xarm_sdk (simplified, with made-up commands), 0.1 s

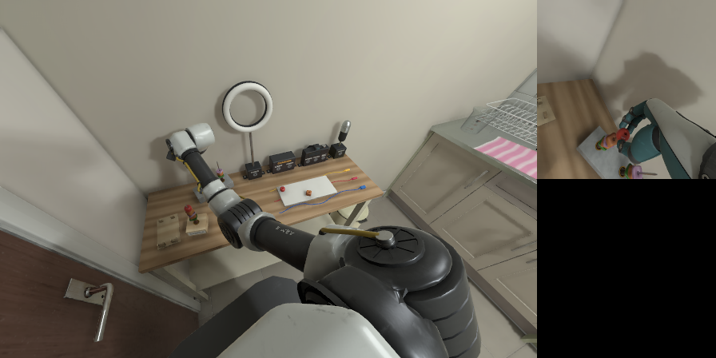R 670 -112 175, 0 1 -100, 96 27 0, 16, tips 15 32 124, 24 63 125, 6 62 124, -10 43 56, -22 42 51. Base. Head -36 47. Camera 55 -49 697, 55 -40 -74, -59 -81 0
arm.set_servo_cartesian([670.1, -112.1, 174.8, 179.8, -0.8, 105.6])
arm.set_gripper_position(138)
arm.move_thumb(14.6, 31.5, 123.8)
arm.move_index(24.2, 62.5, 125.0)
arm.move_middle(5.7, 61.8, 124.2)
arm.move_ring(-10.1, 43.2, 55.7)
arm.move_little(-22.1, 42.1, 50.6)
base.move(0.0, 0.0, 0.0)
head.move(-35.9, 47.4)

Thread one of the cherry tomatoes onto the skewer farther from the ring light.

arm.set_servo_cartesian([668.5, -111.4, 167.1, 180.3, -0.9, 105.7])
arm.set_gripper_position(6)
arm.move_thumb(17.4, 52.6, 116.7)
arm.move_index(21.5, 51.3, 121.3)
arm.move_middle(5.5, 53.2, 120.7)
arm.move_ring(-10.2, 43.4, 55.6)
arm.move_little(-21.4, 41.3, 51.2)
